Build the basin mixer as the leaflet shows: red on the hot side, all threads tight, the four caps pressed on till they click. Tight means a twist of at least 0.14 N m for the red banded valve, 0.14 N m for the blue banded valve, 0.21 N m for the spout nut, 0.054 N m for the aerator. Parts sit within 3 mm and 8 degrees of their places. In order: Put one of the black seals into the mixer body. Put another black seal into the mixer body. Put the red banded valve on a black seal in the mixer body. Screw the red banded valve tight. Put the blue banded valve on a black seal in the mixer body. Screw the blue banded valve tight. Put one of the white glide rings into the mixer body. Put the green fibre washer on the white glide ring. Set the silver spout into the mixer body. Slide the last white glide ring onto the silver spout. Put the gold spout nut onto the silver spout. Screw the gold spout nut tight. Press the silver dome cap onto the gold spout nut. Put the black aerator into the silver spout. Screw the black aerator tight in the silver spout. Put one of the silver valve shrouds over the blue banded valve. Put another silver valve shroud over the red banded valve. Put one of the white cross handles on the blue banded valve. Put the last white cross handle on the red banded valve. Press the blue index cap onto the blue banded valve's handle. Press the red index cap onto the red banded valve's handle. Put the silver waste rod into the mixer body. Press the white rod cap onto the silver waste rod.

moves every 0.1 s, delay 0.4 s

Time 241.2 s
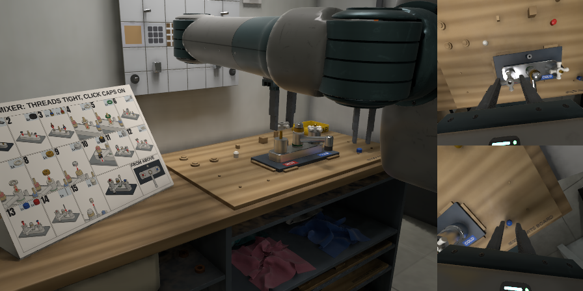C518 R619592546500600500599500483031e701513525 L548572519499600500582500558053e489506457

hold
L499499498
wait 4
R499503499 L500501498500501500500
R499508499 L500504498500502499500
R498514499 L500508498
R499517499 L500511498
R499516498 L500514498500501500500
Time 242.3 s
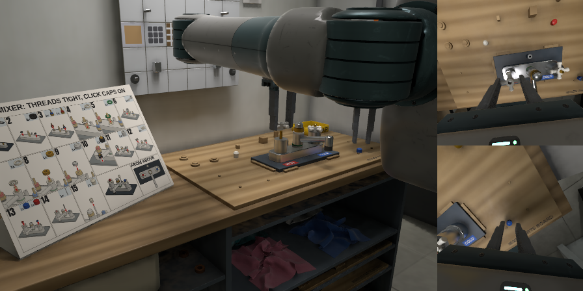C518 R619593546500600500599500483031e701513525 L547572519499600500582500557053e489506457

R499513498 L500516498
L500514498
L500511498
L500507498
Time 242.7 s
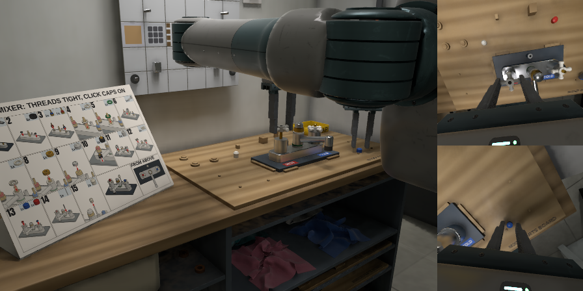C518 R619598546500600500598500483031e700515525 L547576519500600500583500556053e489508457

hold
hold
hold
hold
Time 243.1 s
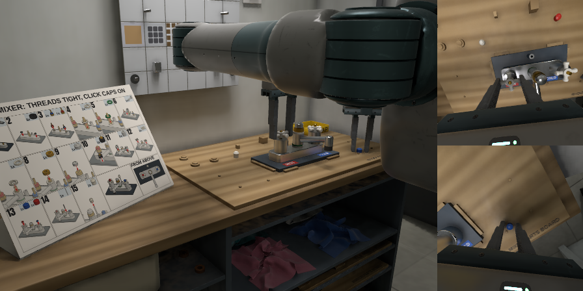C518 R619600546500600500598500483031e700516525 L547580519500600500583500556053e489510457

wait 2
L500500498500500500515
L500500498500500500514
R500499499
hold
R500499499500500500469
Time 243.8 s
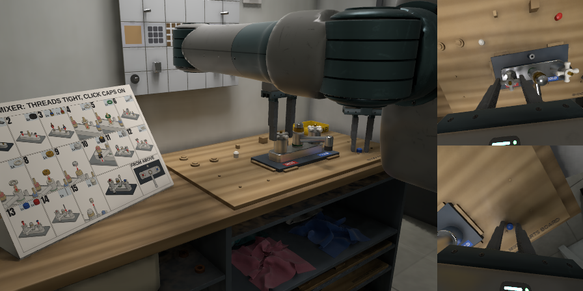C518 R619600546500600500599500483031e699516525 L547580519500600500583500556053e489511457

hold
hold
hold
hold
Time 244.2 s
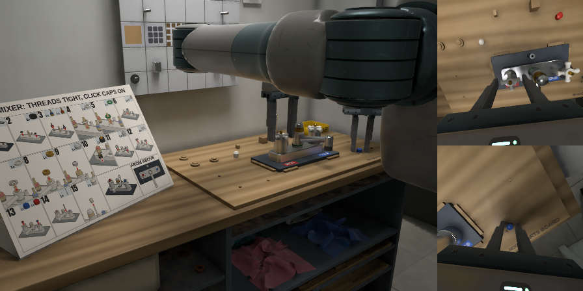C518 R619600546500600500599500483031e700516525 L547581519500600500583500556067e489511457

hold
R499492499 L499493499
R497484498 L497486500500501500500
R489472497 L489478503500506500500
R479463496500498499500 L480474507500513500464
R466458494500495499500e471483516 L468479512500526500500
R456458494500491499500e461481518 L460488517500539500500
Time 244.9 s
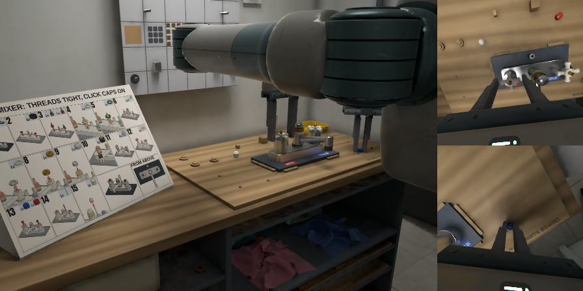C518 R619600546500600500599500483017e700516525 L547580519500600500583500556067e489511457

R449461493500489500500 L456499519500547500500
R445464492500488500500 L455507519500549500500
R444466492500489500500 L461515516501540500500
R443468491500489500500 L469520512501528500500
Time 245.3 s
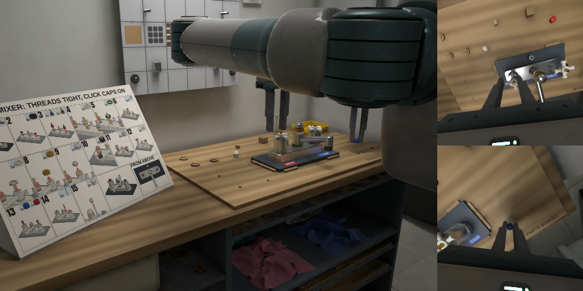C518 R611588545500600500599500486017e692511529 L541573522500600500592500540031e487507456

R447473492500490500500 L479521507501516500500
R452479492500490501500 L488518504
R466489494
R479499496 L498505499
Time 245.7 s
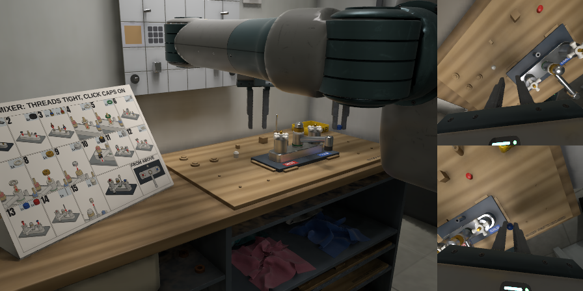C518 R594577544501600500600499498017e676506535 L527576528500600499600500492031e484509454

R490503497
hold
hold
hold
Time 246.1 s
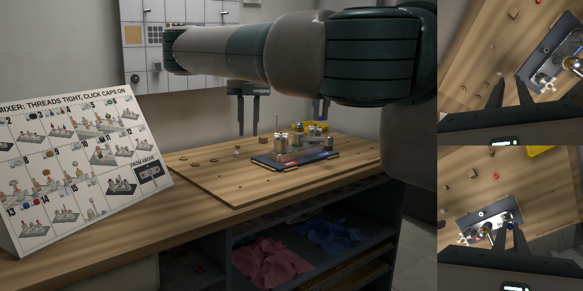C518 R580571542500600500600500508017e664504537 L523581530501600500598499482031e484512454

L500499499
hold
hold
hold
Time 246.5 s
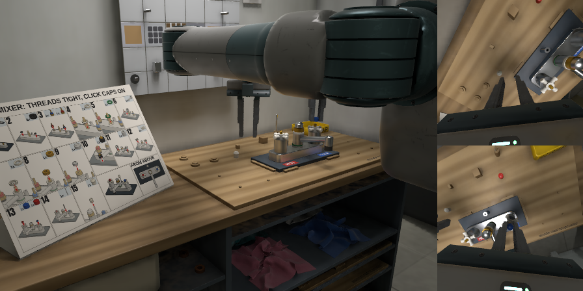C518 R578572541500600500600500508017e664504537 L523582530500600500598500482031e484512454

hold
R500501498
R500504498e497498500
R500507498e497501500
R500508498
R499509498
R500510498
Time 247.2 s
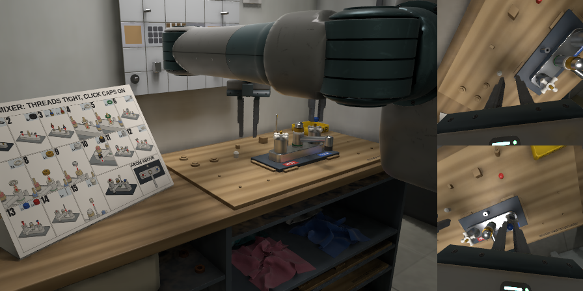C518 R578572541500600500600500508017e664505537 L523582530500600500598500482031e484512454

R500510498
R500508498
R500507498
R500507498500499499500
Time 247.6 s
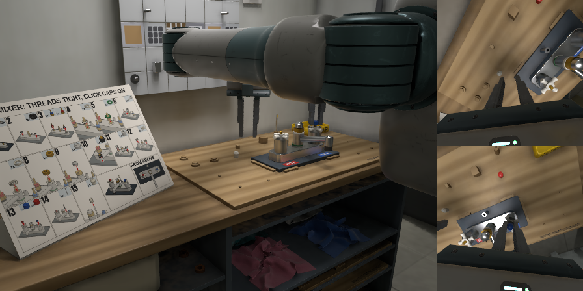C518 R578575541500600500600500508017e664505537 L523581530500600500598500482031e484513454

hold
hold
R500503498
R500500498
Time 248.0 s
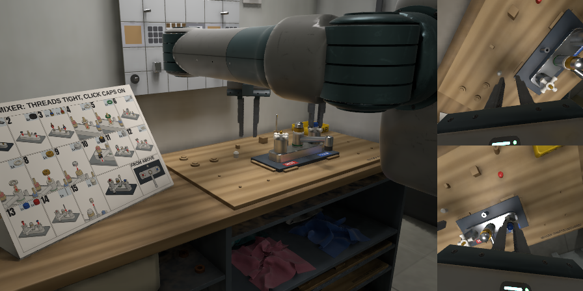C518 R578576541500600500600500508017e663506537 L523581530500600500598500482031e484513454

R500499498
hold
hold
R500499498500500500514
hold
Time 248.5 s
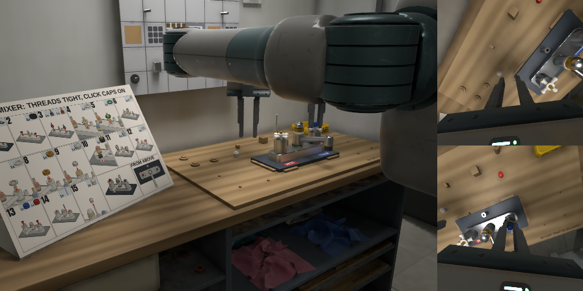C518 R578576541500600500600500509017e663506537 L523582530500600500598500482031e484513454

hold
hold
hold
hold
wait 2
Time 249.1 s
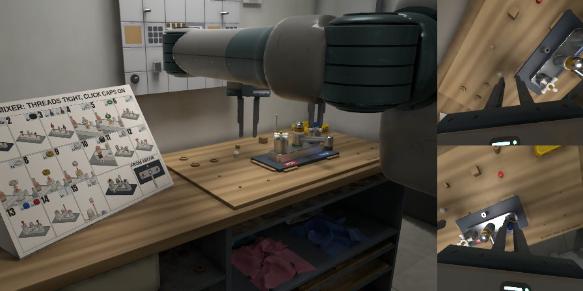C518 R578576541500600500600500509031e663506537 L523581530500600500598500482031e484513454

R500492502 L505500505502500500500
R499486508 L511501513504500500500
R498483525 L522503527508500499500
R498485542500501500489 L532505540512500498500
R497488557 L541506549515500497500
R497491565 L545506555516500497500
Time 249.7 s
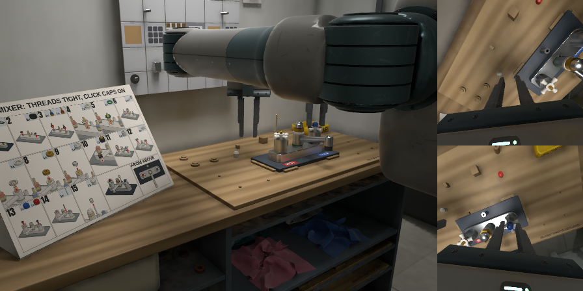C518 R578575542500600500600500509031e663505537 L525582532500600501598500482031e485513455

R496493568 L547506557517500497500
R496494569 L547506558518500497500
R497495565 L547505558518500497500
R497495559 L546505557518500497500
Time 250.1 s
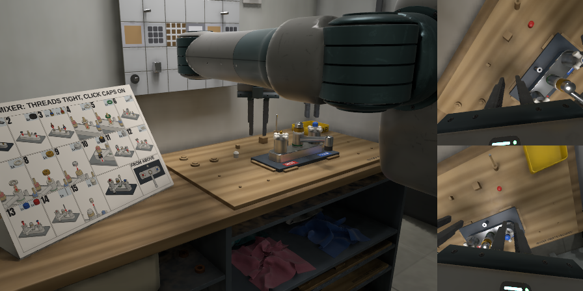C518 R577571558500600499600500508020e660504537 L536584546503599515598500482031e494516460

R498496546 L544507553518500497500
R499497532 L539509547517500497500
R499498518 L528511534
L518512520
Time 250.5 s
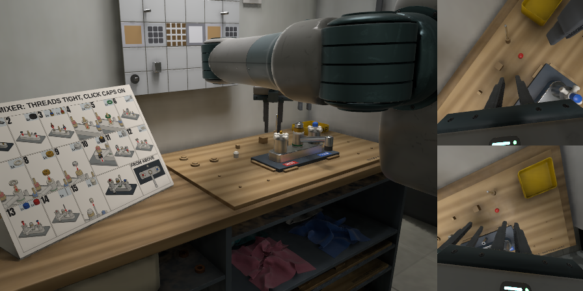C518 R576569579500600498600500508020e650504538 L551586565506595532598500482031e508519467

L508508509504500500500
L503504503
hold
hold
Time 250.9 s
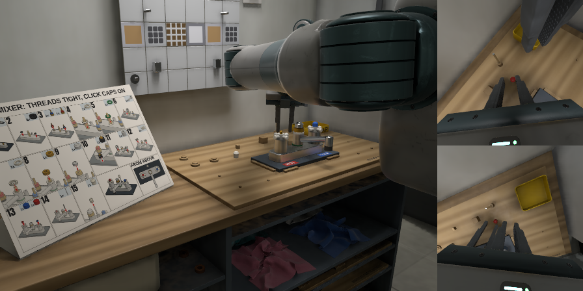C518 R576569588500600499600500508020e645504538 L561590578508589544598500483031e519524470

hold
L500499498
hold
hold
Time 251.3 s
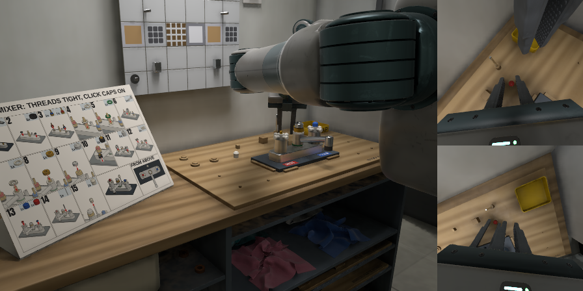C518 R576569588500600500600500508020e645504538 L562591579508588546598500482031e520525470

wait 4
R499498498 L500503499
L500508499
L501513499
L501516499
L500515498
L500512498
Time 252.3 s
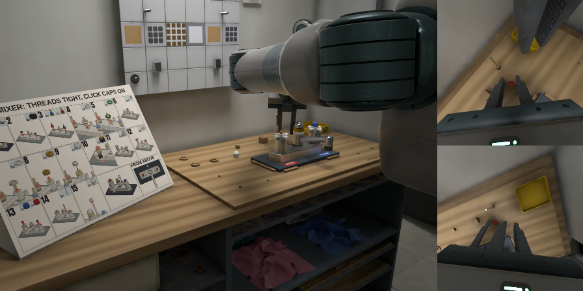C518 R576569588500600500600500508020e645504538 L562592579508588546598500482031e521525470

L500507498
L500503498
hold
hold
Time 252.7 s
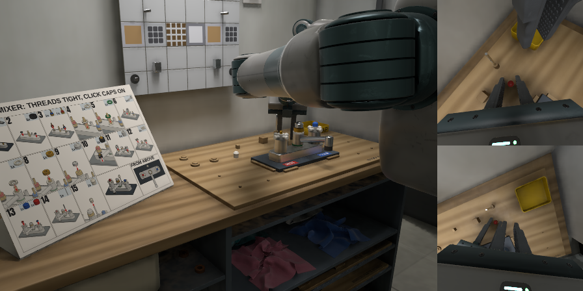C518 R576569588500600500600500508020e645504538 L562597579508588546598500482031e522528470

L500499498500500499469
hold
hold
hold
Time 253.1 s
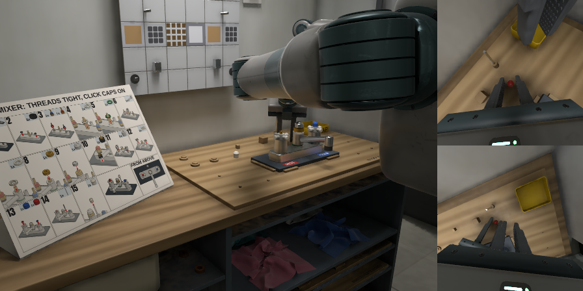C518 R576569588500600500600500508020e645504538 L562599579508588546598500482031e522529470

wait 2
R494499500 L499492496
R486500502 L498485492
R470502506 L494475479500502500500
R458504509 L491470464500504500500
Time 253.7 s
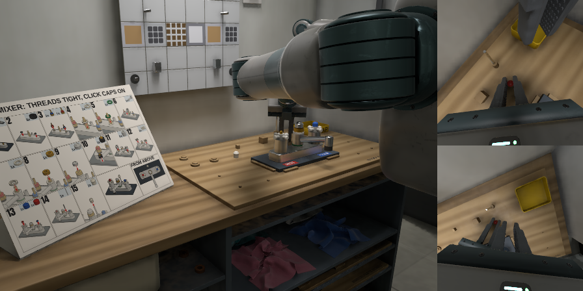C518 R576569588500600500600500508020e645504538 L562599579509588546598500482017e522529470

R451506510 L488468450500507500500
R453509510 L486468442500508500500
R466511507 L485469438499508500500
R480512504 L486469436499508500500e444487471
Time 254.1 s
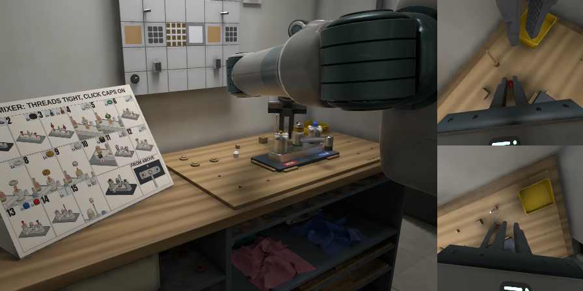C518 R568570590500600499600500508020e635505537 L561593575509588546598500481017e514525468

L486470436499508500500
R497504500 L486470436499509500500
L485470436499509500500
L485471436499509500500
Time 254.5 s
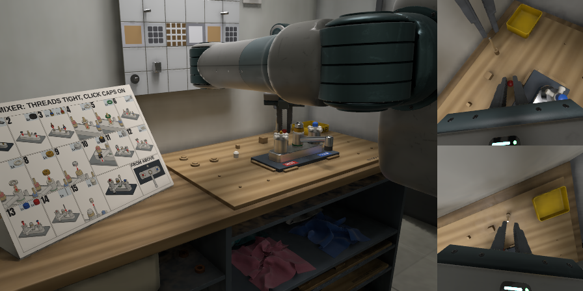C518 R556573593500600499600500508020e619506534 L557584559512588546597500474017e498521462

L485475439499508500500
L487480445499508500500
L491490459
L495500474
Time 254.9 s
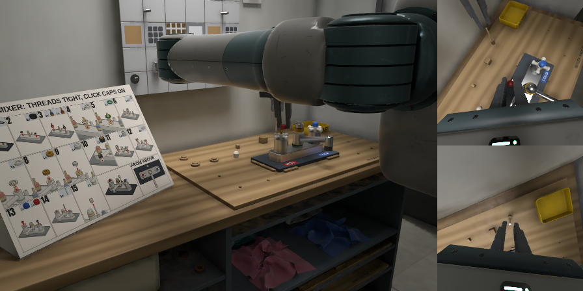C518 R555575594500600500600500508020e615508533 L552574537516588545593501464017e478515449

R501499498 L498504486
L499504494
hold
hold
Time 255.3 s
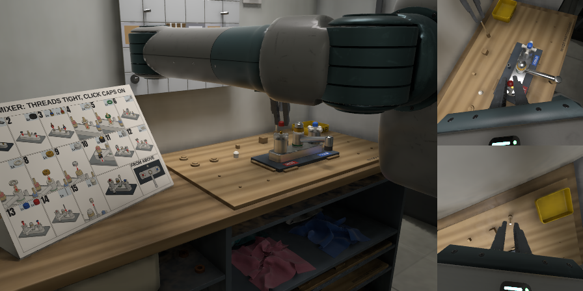C518 R555575593500600500600500508020e615508533 L549569523519588544591501459017e470512441

hold
hold
hold
hold
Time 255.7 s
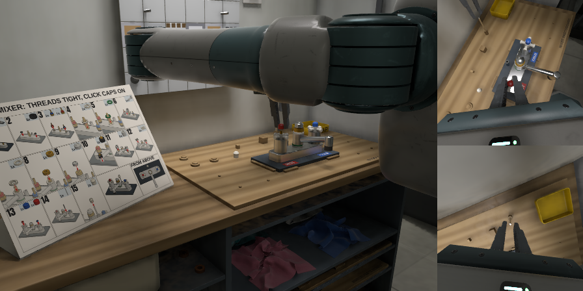C518 R555575593500600500600500508020e616508533 L548571521519588543591500458017e468513440

hold
hold
hold
R502499497
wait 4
R500505498 L501501499
R501512498 L501503500
R501521498 L501507500
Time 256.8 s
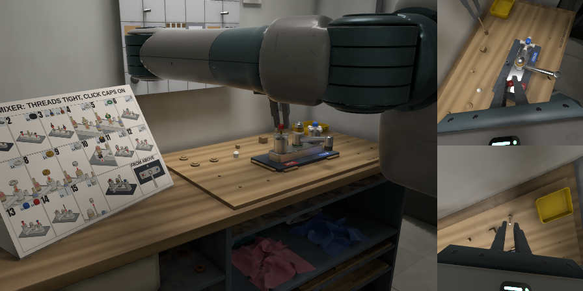C518 R555575593500600500600500508020e616508533 L548571521519588543591500458017e468513440

R501526498 L500509500
R501524497500499500500 L500510499
R501518497 L500510499
R501510498 L500509498
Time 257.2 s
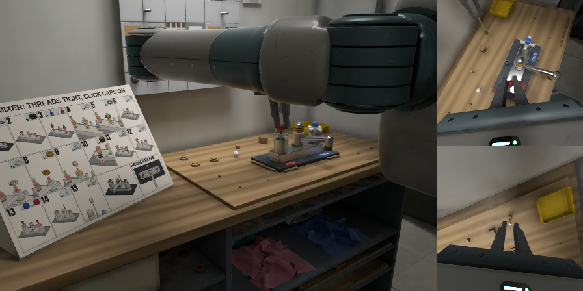C518 R555577593500600500600500508020e616509533 L548572521519588543591500458017e468513440

L501508498
hold
hold
hold
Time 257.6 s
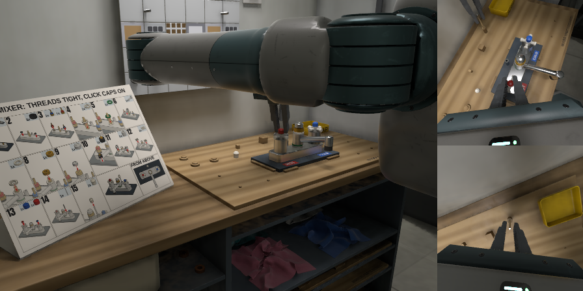C518 R555585593500600500600500509020e617513533 L548575522519588543591501458017e468515440

hold
L500504498
L500501498
L500500498
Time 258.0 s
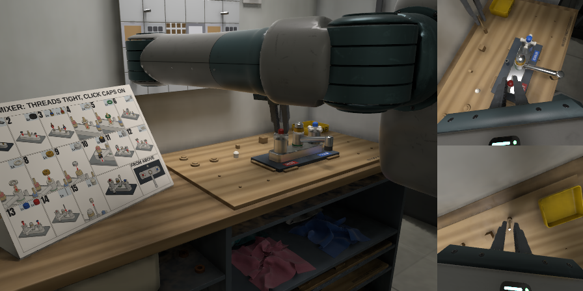C518 R555585593500600500600500509020e616514533 L548575521519588544591501458017e468516440

hold
L500500498499500500500
hold
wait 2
L501500498500500500515
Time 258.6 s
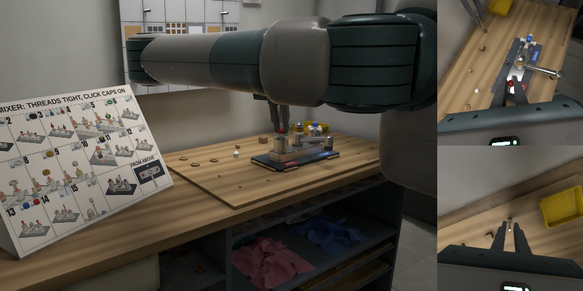C518 R555585593500600500600500509020e617514533 L548575521520588543591500458017e468516440

L501500498500500500514
hold
hold
R501499498500500500480
hold
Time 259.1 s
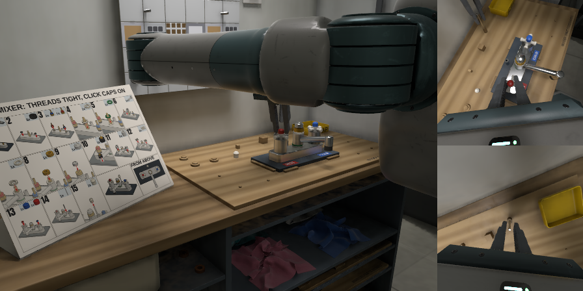C518 R555585593500600500600500509020e617514533 L548575521519588543591500458032e468516440

hold
hold
R501499498
L500499499
hold
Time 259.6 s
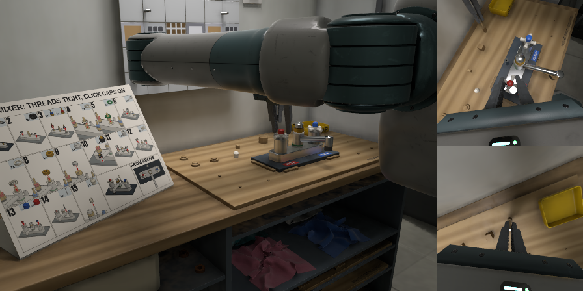C518 R555585593500600500600500509005e617514533 L549575521519588543591500458031e469516440

hold
R501492498 L499492500
R501485498 L496485501499499500500
R501474497 L484481506497494501500
R501467495 L470483511494486502500
R501459485 L456493515488473503500
R501455474500499500500 L447503518483463504500
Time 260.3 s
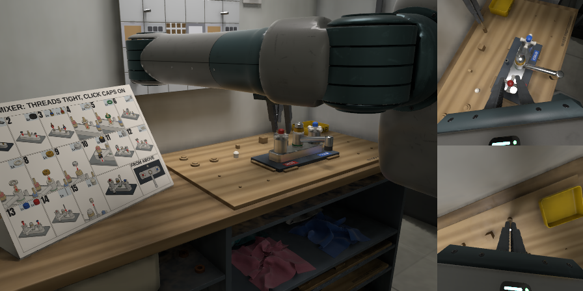C518 R555584593500600500600500509005e617513533 L548573522519588543591500458031e468514440

R500461462500494500500e527476505 L442512519480458503500
R501469455500488500500 L441517520480457501500
R501479446499482500500 L441520519480458499500
R500486438499479500500 L442520519482459497500
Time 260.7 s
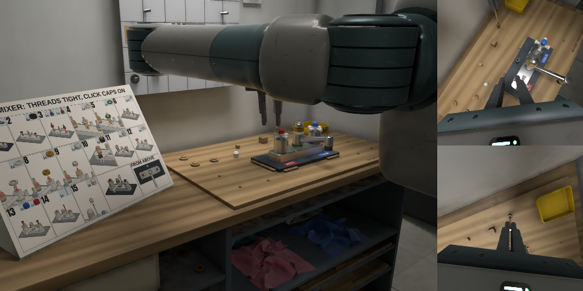C518 R555574591500600500600500509005e618509534 L539570525511592538597499475031e469510441

R500491433499478500500 L449518517484464496500
R500495430499478500500 L457516514487469496500
R500499430499478499500 L469511510491477496500
R501504433499478499500 L479507506494484497500
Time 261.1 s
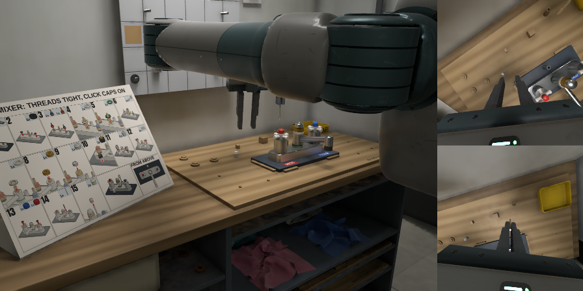C518 R555565577500600501597500522005e629501536 L520576532497598517598499522031e476509447

R500511441499482499500 L488504503
R500518451498487500500
R500521466 L498501500500498500500
R500520480 L499500499
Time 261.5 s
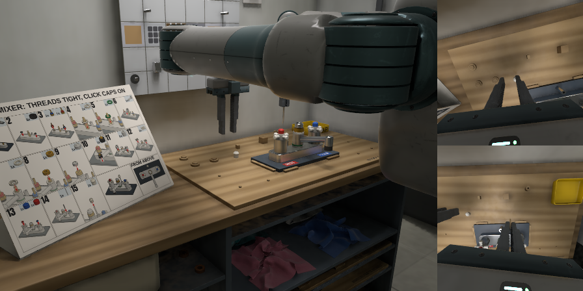C518 R555564556500600502589499545005e638500537 L506581537499600502585500553031e483511453

R500513490
hold
hold
hold
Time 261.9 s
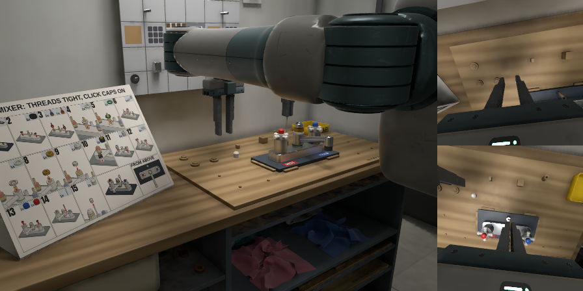C518 R556569542500600501582500557005e641502537 L504582538500600500582500557031e485512454

hold
R500499499
hold
hold
hold
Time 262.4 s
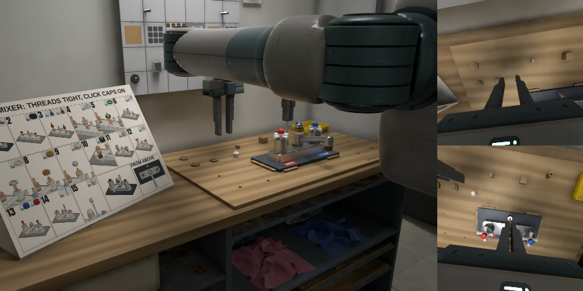C518 R556572541500600500582500557005e641504538 L504582538500600500582500558031e485512454

hold
R500499499
R499499500
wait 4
R500500498
R499502498
R499505498
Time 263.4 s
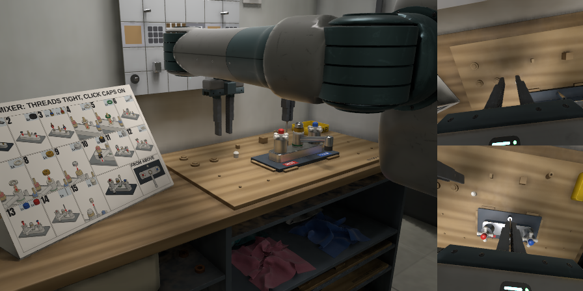C518 R555572541500600500582500557005e640504538 L504582538500600500582500558031e485512454

R499506499
R500506499
R500506499
R500508499
R500511499
R500499499
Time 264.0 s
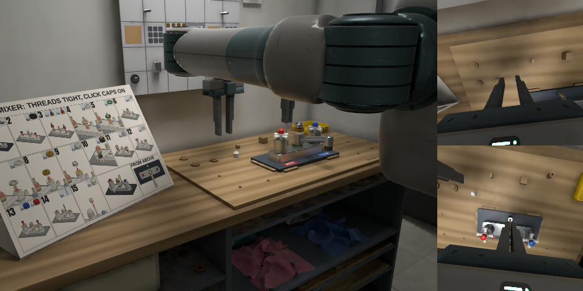C518 R555573541500600500582500557005e640505538 L504582538500600500582500558031e485512454

hold
hold
hold
hold
